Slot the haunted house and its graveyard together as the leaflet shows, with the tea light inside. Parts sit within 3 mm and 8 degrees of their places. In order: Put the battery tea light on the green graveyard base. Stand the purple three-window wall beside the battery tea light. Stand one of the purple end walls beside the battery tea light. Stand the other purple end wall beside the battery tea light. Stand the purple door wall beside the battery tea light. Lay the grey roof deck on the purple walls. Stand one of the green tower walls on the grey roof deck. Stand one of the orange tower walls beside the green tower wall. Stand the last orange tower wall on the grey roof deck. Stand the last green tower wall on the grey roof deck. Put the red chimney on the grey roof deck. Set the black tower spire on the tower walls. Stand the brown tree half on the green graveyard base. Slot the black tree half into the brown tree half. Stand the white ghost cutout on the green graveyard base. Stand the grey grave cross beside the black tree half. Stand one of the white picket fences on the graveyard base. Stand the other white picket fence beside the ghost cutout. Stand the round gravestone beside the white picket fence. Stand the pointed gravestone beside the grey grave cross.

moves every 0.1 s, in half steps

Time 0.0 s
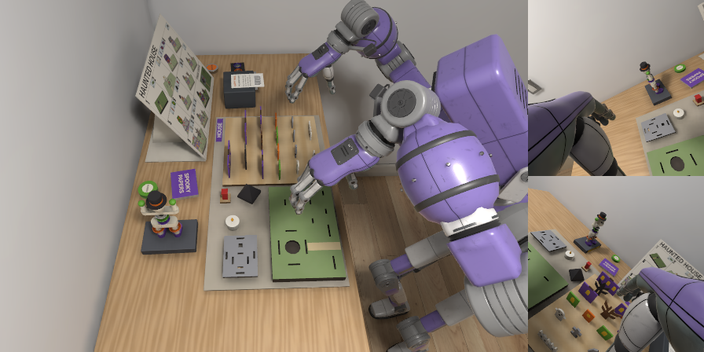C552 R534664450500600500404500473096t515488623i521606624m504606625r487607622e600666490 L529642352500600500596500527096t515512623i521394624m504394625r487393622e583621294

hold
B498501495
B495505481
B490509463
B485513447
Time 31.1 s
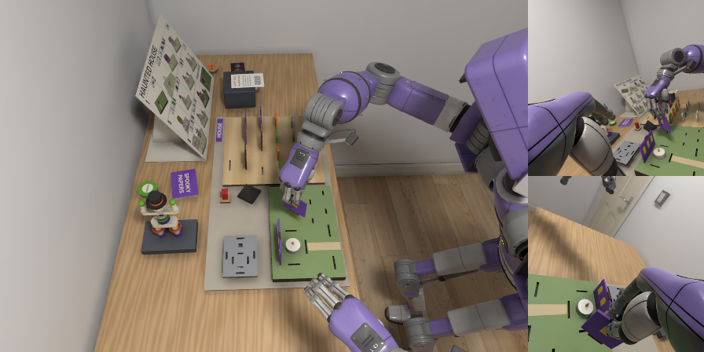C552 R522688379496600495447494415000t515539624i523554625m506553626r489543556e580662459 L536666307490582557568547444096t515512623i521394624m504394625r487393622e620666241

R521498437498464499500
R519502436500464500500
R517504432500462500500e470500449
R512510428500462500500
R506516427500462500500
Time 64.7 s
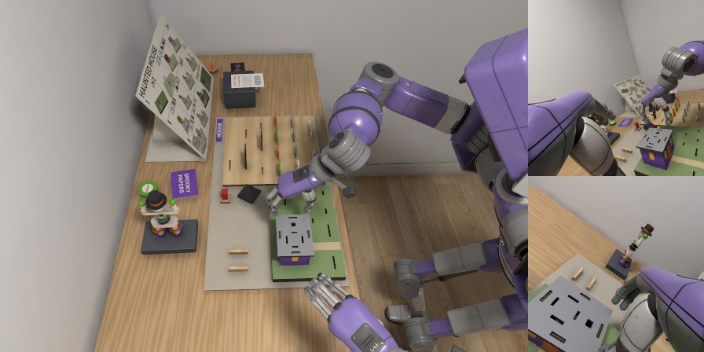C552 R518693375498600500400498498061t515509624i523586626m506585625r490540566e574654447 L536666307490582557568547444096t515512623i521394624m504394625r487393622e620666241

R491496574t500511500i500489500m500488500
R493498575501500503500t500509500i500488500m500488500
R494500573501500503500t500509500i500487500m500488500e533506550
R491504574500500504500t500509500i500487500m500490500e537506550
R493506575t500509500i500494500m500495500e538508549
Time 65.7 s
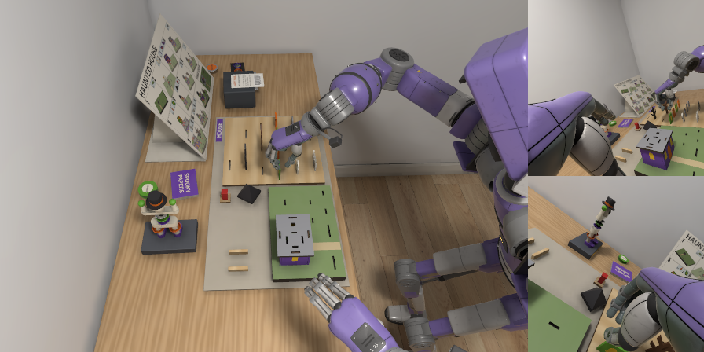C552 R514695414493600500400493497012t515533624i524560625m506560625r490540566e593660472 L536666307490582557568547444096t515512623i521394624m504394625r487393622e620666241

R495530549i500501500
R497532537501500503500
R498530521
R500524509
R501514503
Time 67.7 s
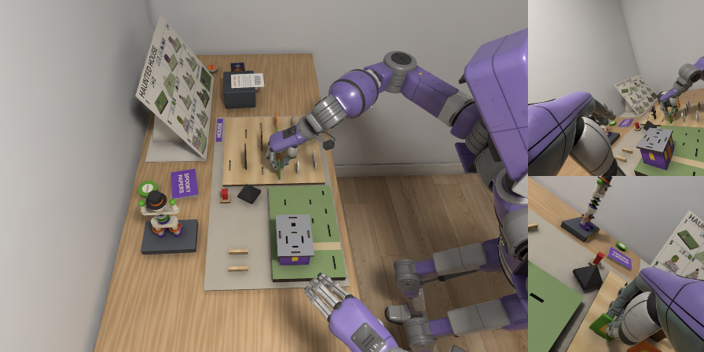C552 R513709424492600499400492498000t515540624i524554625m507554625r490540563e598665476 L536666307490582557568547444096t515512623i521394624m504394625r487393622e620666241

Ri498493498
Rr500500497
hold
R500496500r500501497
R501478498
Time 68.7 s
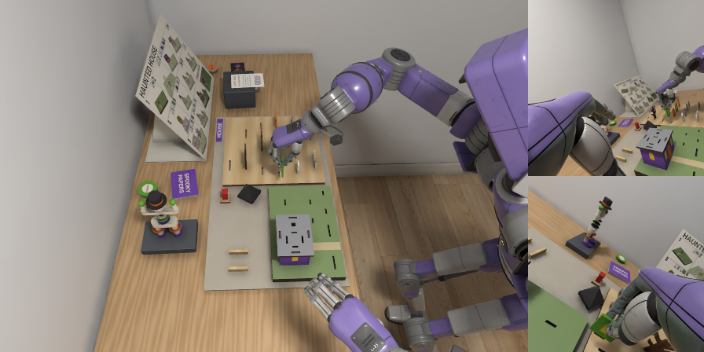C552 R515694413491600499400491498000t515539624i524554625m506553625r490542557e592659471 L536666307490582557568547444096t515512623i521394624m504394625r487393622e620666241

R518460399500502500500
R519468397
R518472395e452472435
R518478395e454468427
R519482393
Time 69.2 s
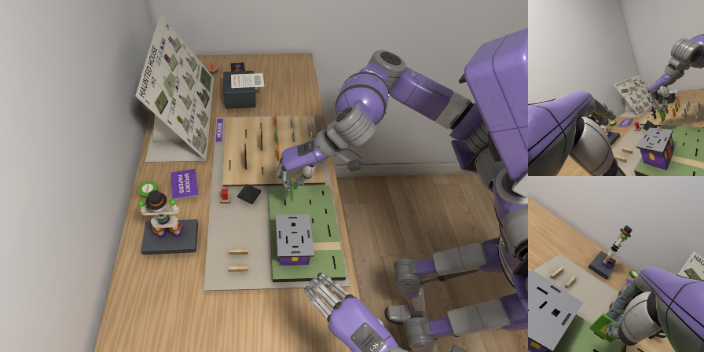C552 R519686388491600499400491499000t515539624i524554625m506553625r490543556e579652455 L536666307490582557568547444096t515512623i521394624m504394625r487393622e620666241

R519488393
R517494401
R514500411
R512508429e481492441
R508514454
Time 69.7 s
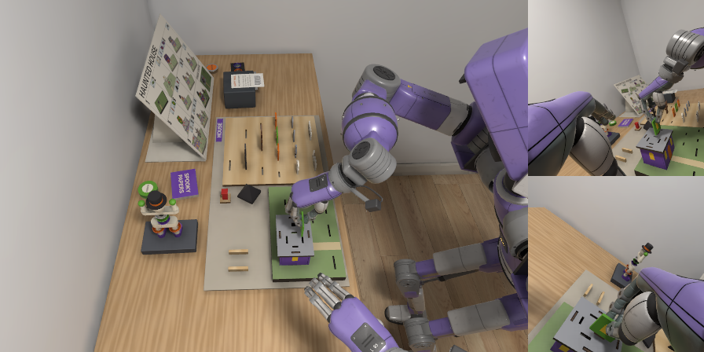C552 R524684361491600499400491499000t515539624i524554625m506553625r490543556e571648435 L536666307490582557568547444096t515512623i521394624m504394625r487393622e620666241

R504512479
hold
R500500500
hold
R500500500
R502506501500498500500
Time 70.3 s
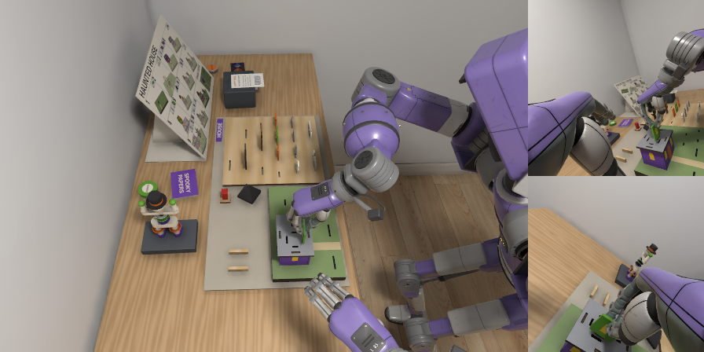C552 R524686358491600499400491499000t515539624i524554625m506553625r490543556e570649433 L536666307490582557568547444096t515512623i521394624m504394625r487393622e620666241

R502510501500496500500
R500508500500496500500
R500506500
R500506500
R500506500
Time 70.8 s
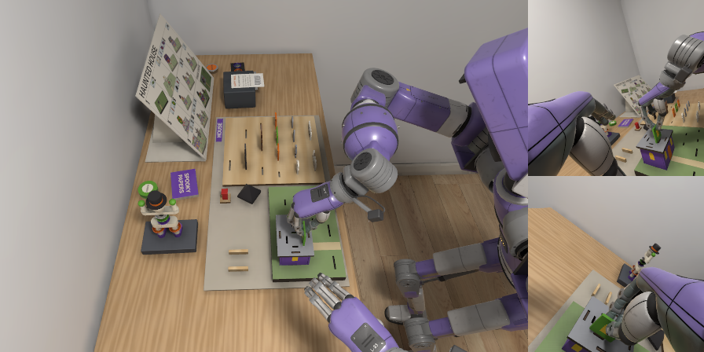C552 R525688358491600499400491496000t515539624i524554625m506553625r490543556e570650434 L536666307490582557568547444096t515512623i521394624m504394625r487393622e620666241

R500506500
R500506500
R500506500
R500504500
hold
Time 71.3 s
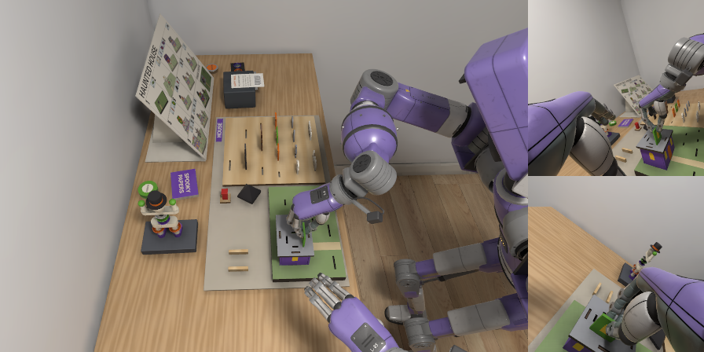C552 R524689358491600499400491496000t515539624i524554625m506553625r490543556e570651434 L536666307490582557568547444096t515512623i521394624m504394625r487393622e620666241

R500502500
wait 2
Rt501510497i499495498m500496498
Rt500503499i500498499m500499499
Rt500499500i500501500m500501500
Rt500499500i500501500m500501500
Rt500498500i500502500m500502500
Rt500498500i500503500m500502500
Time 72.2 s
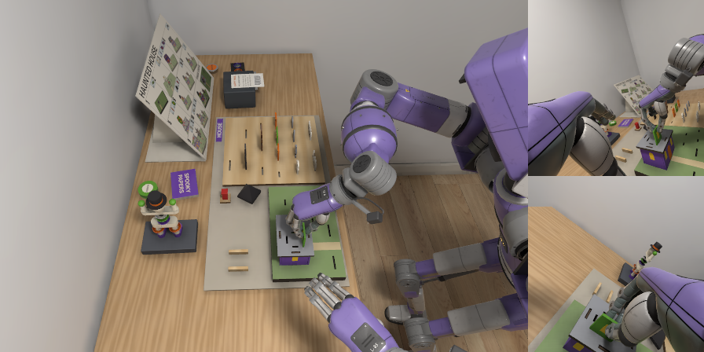C552 R524689358491600499400491496004t515537624i524556625m506556625r490543556e570651434 L536666307490582557568547444096t515512623i521394624m504394625r487393622e620666241

Rt500496500i500504500m500504500
Rt500498500i500504500m500504500r500499503
Rt500498500r500498506
Rr500497506
R499496502r500499506
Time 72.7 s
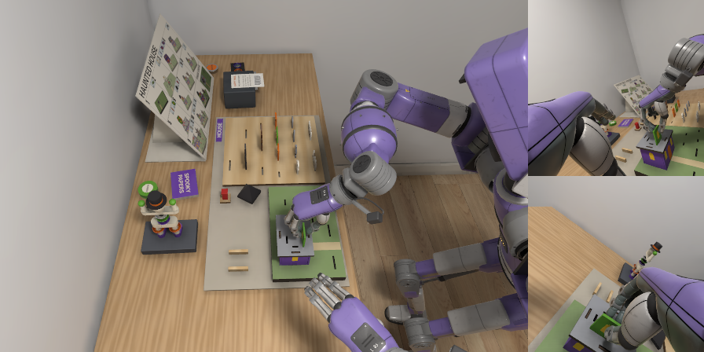C552 R525689358491600499400491496011t515534624i524560625m506560625r490540562e570651434 L536666307490582557568547444096t515512623i521394624m504394625r487393622e620666241

R499478506r500500504
R498462517t500499500i500501500m500501500r500500503
R494470551
R487488588r500500501e529498575
R484504611
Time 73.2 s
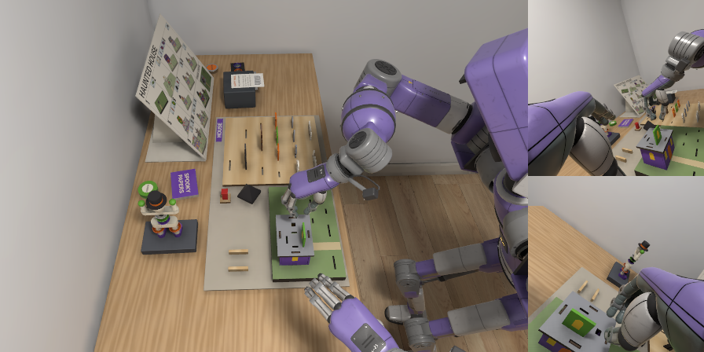C552 R522684372491600499400491496013t515533624i524561625m506561625r490540566e573649442 L536666307490582557568547444096t515512623i521394624m504394625r487393622e620666241

R484512615
R484518609
R484520611500502500500e551522580
R484524609e552518569
R484526611
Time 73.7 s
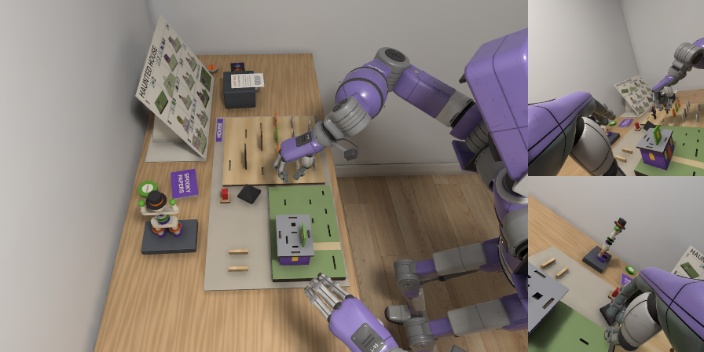C552 R518689401491600499400491497013t515533624i524561625m506561625r490540566e586655464 L536666307490582557568547444096t515512623i521394624m504394625r487393622e620665241

R484528611
R484528611
R484530609
R485532604e551518540
R486536598e546514533
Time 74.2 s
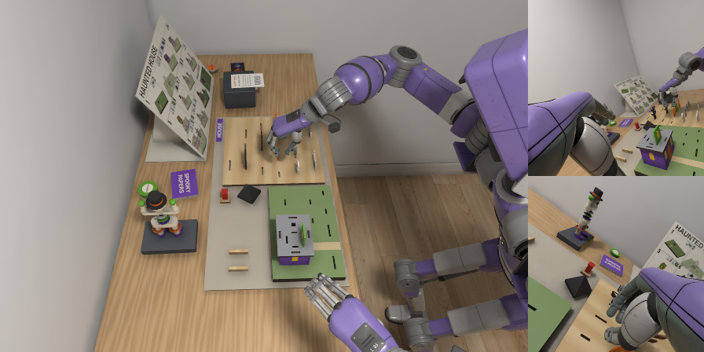C552 R514697429491600499400491497013t515533624i524561625m506561625r490540566e600662477 L536666307490582557568547444096t515512623i521394624m504394625r487393622e620666241

R487536590502502501500e536510523
R490534567e524510515
R492530546e517512511
R497520519 Le500502500
hold
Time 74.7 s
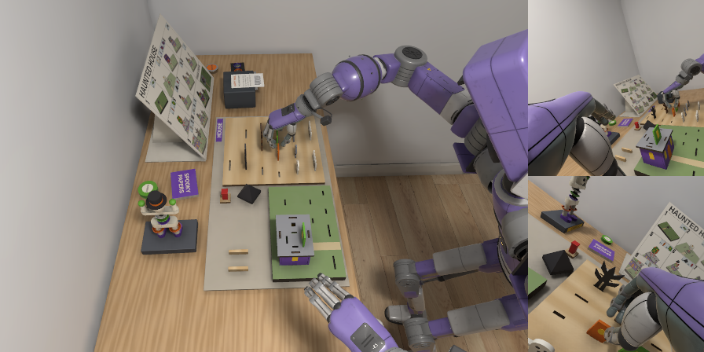C552 R512704442491600500400491498013t515533624i524561625m506561625r490540566e606664481 L536666307490582557568547444096t515512623i521394624m504394625r487393622e619666241

hold
R502504501
R500502500
R500510500
R500522500t500503500i500497500m500497500
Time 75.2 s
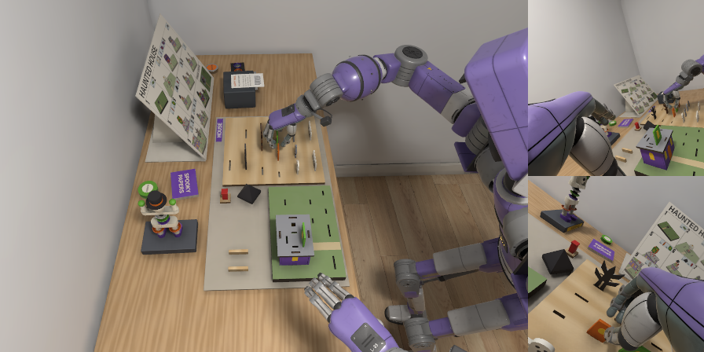C552 R512706442491600500400491498013t515533624i524561625m506561625r490540566e606664481 L536666307490582557568547444096t515512623i521394624m504394625r487393622e620665241

R500524500t500505500i500495500m500495500
R500520500t500505500i500495500m500495500
Rt500505500i500494500m500495500
Rt500504500i500494500m500495500
R500500500498500499500t500501500i500496500m500497500
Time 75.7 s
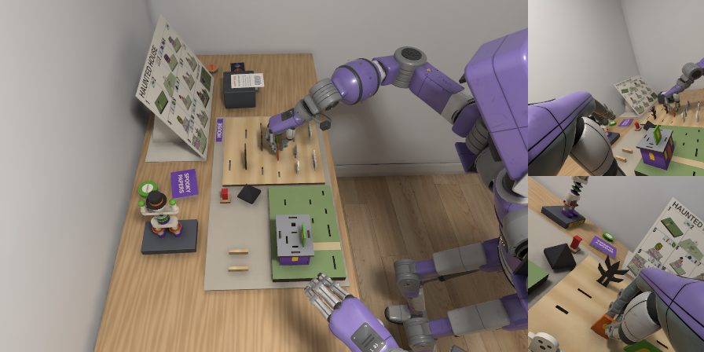C552 R512709442491600500400491498002t515537625i524554626m506554626r490540566e606665482 L536666307490582557568547444096t515512623i521394624m504394625r487393622e620665241

Rt501505498i499498499m500498499
Rt501511496i498497498m500497498r500500497
Rt502515495i498495497m500496497
Rt502513495r500500497
Ri499493498m499494497r500500497
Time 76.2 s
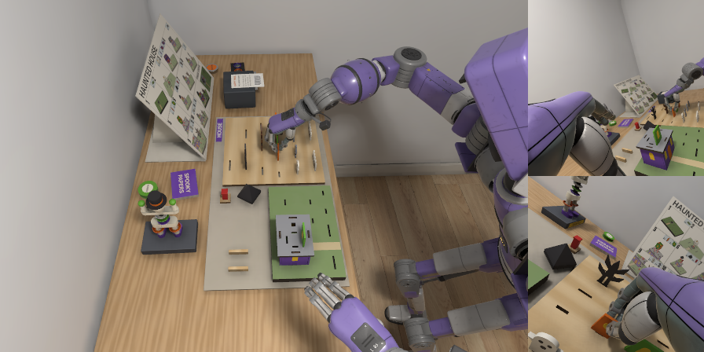C552 R512709442492600499400492498000t515540624i524554625m507554625r490540563e606665482 L536666307490582557568547444096t515512623i521394624m504394625r487393622e620665241

Rt501512496m499493497
Rr500500497
hold
R501496498r500501497
R501478494500496500500
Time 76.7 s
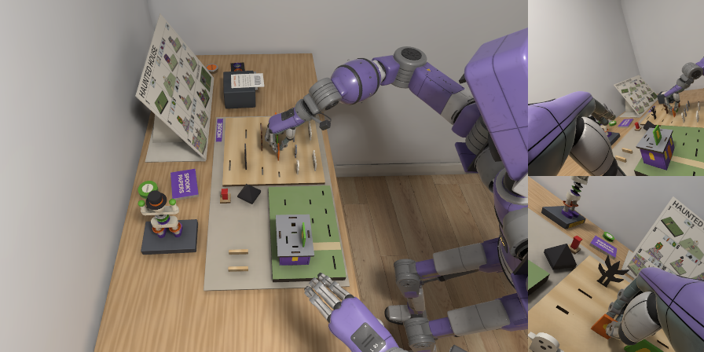C552 R512708442492600499400492498000t515539624i524553626m506554625r490541558e606665482 L536666307490582557568547444096t515512623i521394624m504394625r487393622e620665241

R501458485500490500500
R502452461500478500500i498494497r500501498
R505458437500466500500
R504464426500460500500
R503470428500460500500
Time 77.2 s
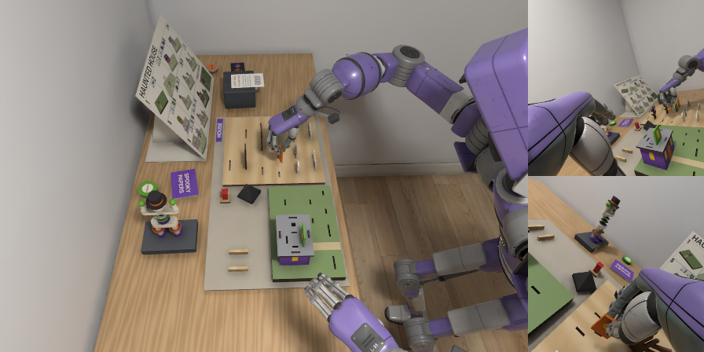C552 R513698431492600497403491476000t515539624i524554625m506554625r490542556e603662479 L536666307490582557568547444096t515512623i521394624m504394625r487393622e620665241

R504476430500460500500
R504480435500462500500
R504482435500460500500
R504482435498460499500
R503484437498460499500
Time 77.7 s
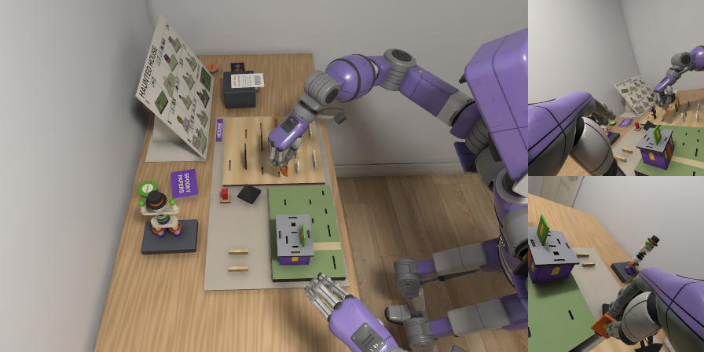C552 R514692413493600495419491442000t515539624i523554625m506554625r490542556e595662474 L536666307490582557568547444096t515512623i521394624m504394625r487393622e620665241

R504484439500460500500
R505484437500460500500e468494470
R503484437500460500500e463494463
R503486437500462500500e464498461
R503488437498462499500e462498456
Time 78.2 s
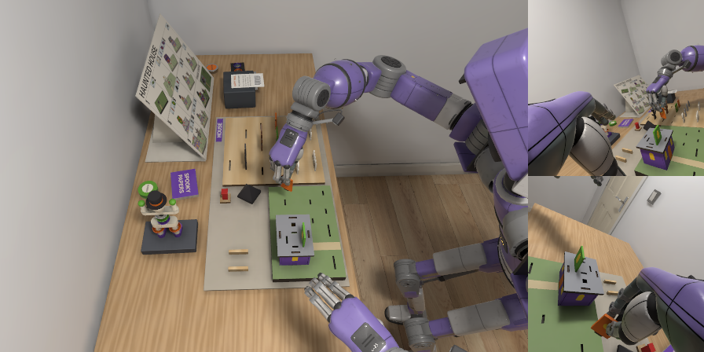C552 R516688394496600493447491415000t515539624i523554625m506554625r490542556e585661465 L536666307490582557568547444096t515512623i521394624m504394625r487393622e620666241

R504488435498460499500
R503488432499460502500
R504492430500462500500
R504488426500462500500
R504492421500460500500
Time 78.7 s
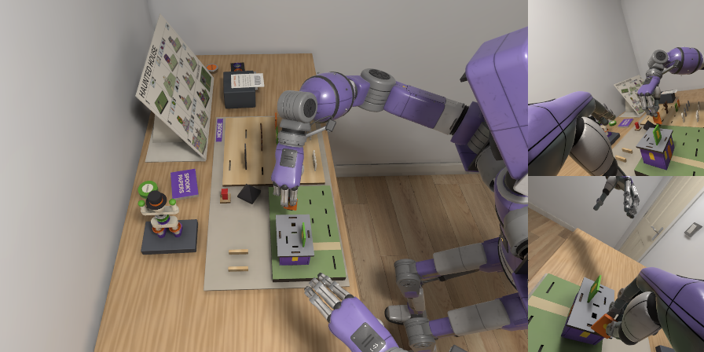C552 R517685378499600491477491403000t515539624i523554625m506554625r490542556e575661450 L536666307490582557568547444096t515512623i521394624m504394625r487393622e620665241

R504496421500462500500
R503504437500470500500e476492438
R504508453500480500500e484494456
R503508477499490502500
hold
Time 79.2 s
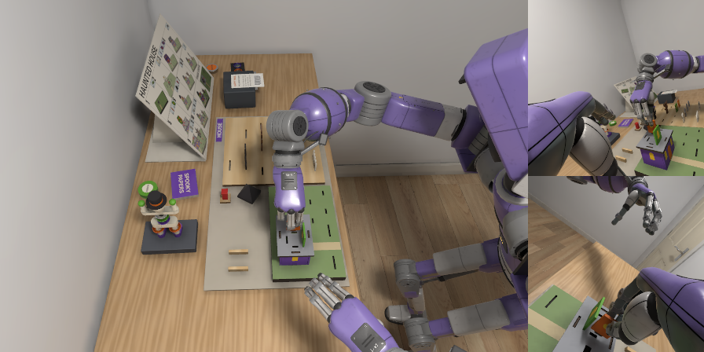C552 R518686363500600491501491400000t515539624i523554625m506554625r490542556e569660436 L536666307490582557568547444096t515512623i521394624m504394625r487393622e620666241

hold
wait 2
R500502500502500501500
R503504499
R505506498504500502500
R506506501
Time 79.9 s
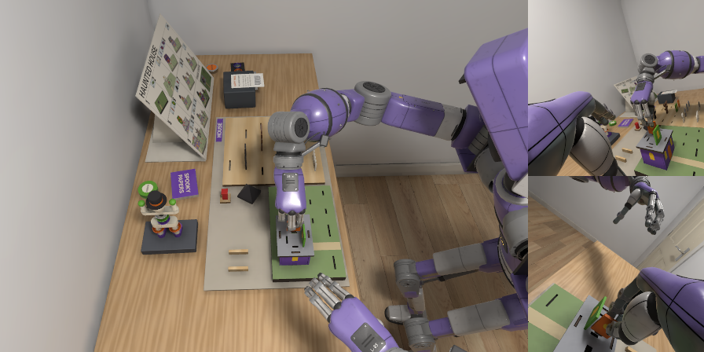C552 R518687363499600492501492400000t515539624i523554625m506554625r490542556e569660436 L536666307490582557568547444096t515512623i521394624m504394625r487393622e620666241

R504506500
R502506501
R500506500
R500506500
R500506500
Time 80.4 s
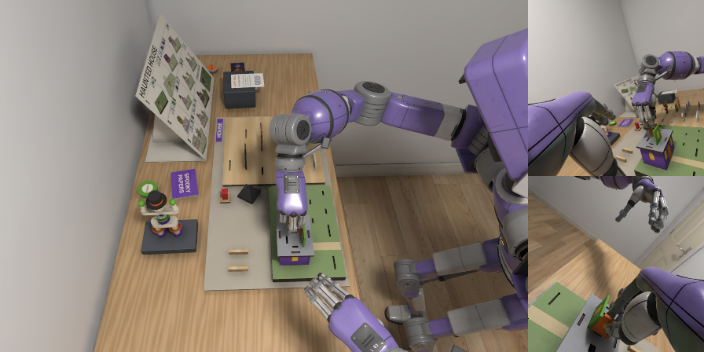C552 R519689363499600492501493400000t515539624i523554625m506554625r490542556e569661437 L536666307490582557568547444096t515512623i521394624m504394625r487393622e620666241

R500506500
R500506500
hold
R500502500
hold
hold
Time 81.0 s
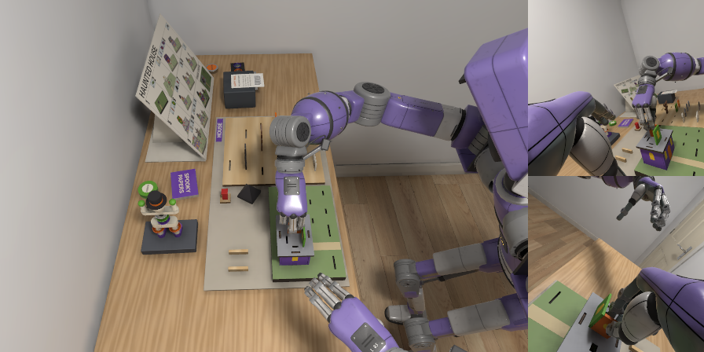C552 R519690363499600492501492400000t515539624i524554625m506554625r490542556e569662437 L536666307490582557568547444096t515512623i521394624m504394625r487393622e620666241

hold
Rt501506498i500497499m500497498r500501500
Rt500501500i500499500m500499500r500501500
Rt500499500i500501500m500501500r500499500
Rt500498500i499502500m500502500r500499500
Rt500498500i500502500m500502500
Rt500498500i500503500m500503500
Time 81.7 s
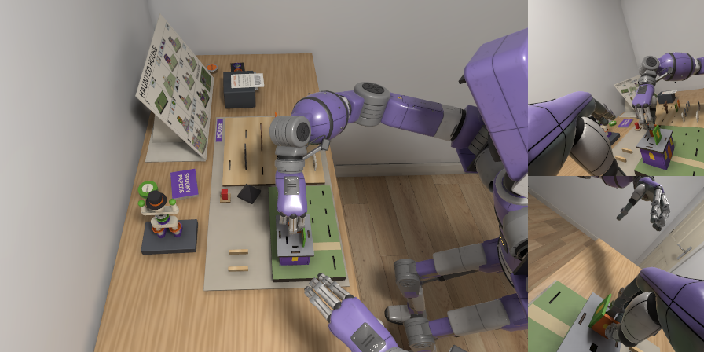C552 R519690363499600492501492400005t515536624i524556626m507556626r490542556e569662437 L536666307490582557568547444096t515512623i521394624m504394625r487393622e620666241

Rt500497500i500504500m500504500r500500502
Rr500499505
Rr500499505
Ri500501500m500501500r500499506
R498490504r500499505
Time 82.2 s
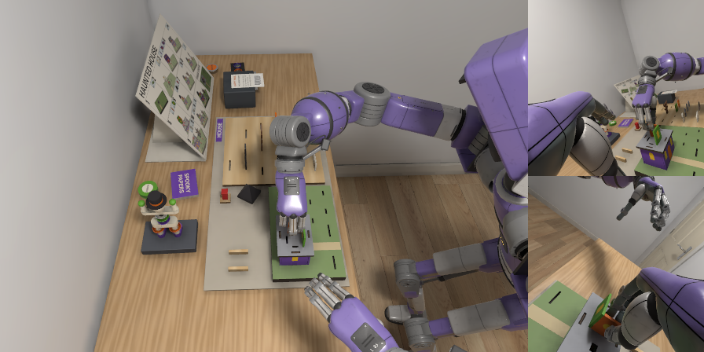C552 R519690363499600493501493400011t515534624i523560626m507560625r490540563e569662437 L536666307490582557568547444096t515512623i521394624m504394625r487393622e620666241

R498470508500502500500r500500504
R498464530500510500500t500499500i500501500m500501500
R497476568500522500500r500500501
R494490598500530500500e535496581
R493500606500536500500e542500585
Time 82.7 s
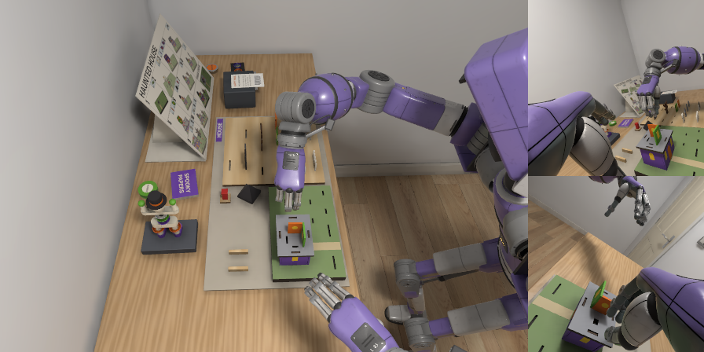C552 R518684378497600493485492401013t514533624i523561626m507561625r490540566e573660447 L536666307490582557568547444096t515512623i521394624m504394625r487393622e620666241

R493506606500538500500e549502584
R494512600500538500500
R494510594500538500500
R494510591500538500500
R494510591498538499500
